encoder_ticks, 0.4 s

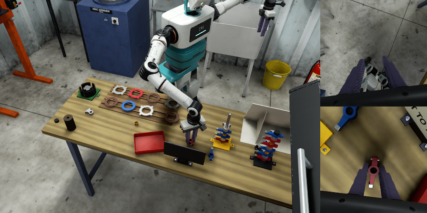R joints 89 61 -114 79 -85 66 40, 482 -447 30, 0 0 -100, -41 -91 0, 27. L joints 135 76 -108 108 -71 111 -94, 361 398 338, 0 0 -100, 79 -61 0, 45. Torso joints 397. Base. Camera 995 -1209 1186, -50 51 -70, 71 71 0
3061,2746,751,2943,1077,2796,2507,27,3587,2915,816,3279,1237,3311,979,45,397,0,0,2048

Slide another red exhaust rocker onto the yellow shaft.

3155,2708,790,2936,1101,2921,2386,0,3585,2918,814,3281,1234,3308,978,45,400,0,0,2048
